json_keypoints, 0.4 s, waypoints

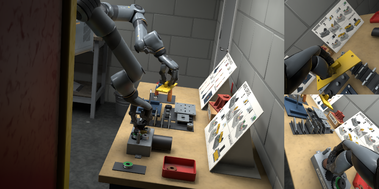R 483 -123 937, 1 -1 -100, 71 71 0, 15, tips 17 30 123, 25 62 125, 6 61 124, -14 42 56. L 506 191 1045, 0 0 -100, -100 5 -1, 7, tips 17 -33 123, 24 -57 125, 6 -57 124, -14 -43 56. Base. Camera 928 -1528 1534, -29 91 -30, 94 33 10
{"right": {"points": [481.8, -122.5, 1056.7, 470.2, -135.7, 936.7, 495.3, -110.7, 936.8], "thumb": [16.7, 29.6, 123.1], "index": [24.8, 61.9, 124.7], "middle": [5.6, 61.1, 124.3], "ring": [-13.5, 42.3, 56.3]}, "left": {"points": [505.7, 191.1, 1165.1, 492.7, 191.3, 1045.0, 519.8, 190.0, 1045.1], "thumb": [16.9, -33.3, 123.1], "index": [24.4, -57.1, 124.6], "middle": [5.6, -57.0, 124.4], "ring": [-13.6, -43.3, 55.8]}, "base": [0.0, 0.0, 0.000]}

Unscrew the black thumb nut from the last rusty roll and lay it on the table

{"right": {"points": [480.6, -123.4, 1054.7, 475.5, -132.0, 934.7, 485.7, -114.8, 934.7], "thumb": [22.8, 70.0, 103.0], "index": [22.9, 38.0, 115.0], "middle": [5.6, 41.0, 114.0], "ring": [-13.4, 42.4, 56.3]}, "left": {"points": [505.5, 191.9, 1164.6, 496.0, 191.8, 1044.6, 516.0, 190.8, 1044.7], "thumb": [23.8, -73.3, 102.0], "index": [22.4, -32.3, 112.0], "middle": [5.6, -38.0, 113.4], "ring": [-13.4, -43.4, 55.8]}}
